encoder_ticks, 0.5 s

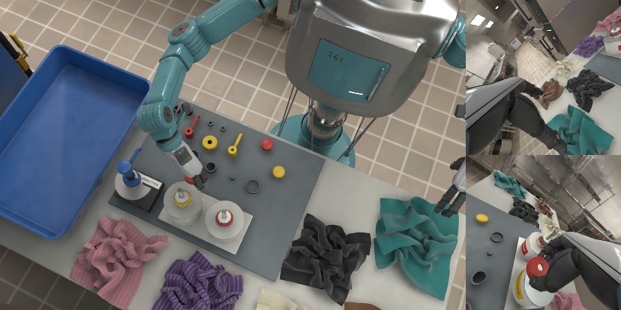R joints 62 40 -41 72 84 -80 -44, 558 -269 1086, 0 0 -100, 46 89 0, 40, tips 15 19 124, 24 74 125, 6 75 125. L joints 85 80 -54 134 79 -89 52, 381 318 1244, 0 0 -100, -100 0 0, 96, tips 15 12 123, 21 -106 124, 4 -106 125. Torso joints 423. Base. Camera 868 -6 2198, -34 -16 -93, -43 90 0
2749,2508,1586,2869,3003,1136,1543,40,15,19,124,24,74,125,6,75,125,3020,2961,1434,3574,2951,1035,2636,96,15,12,123,21,-106,124,4,-106,125,423,0,0,2048

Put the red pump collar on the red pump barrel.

2925,2301,1518,2656,2972,1107,1529,26,16,34,121,23,66,123,6,68,123,3020,2962,1434,3574,2952,1036,2636,96,15,12,123,21,-106,124,4,-106,125,423,0,0,2048
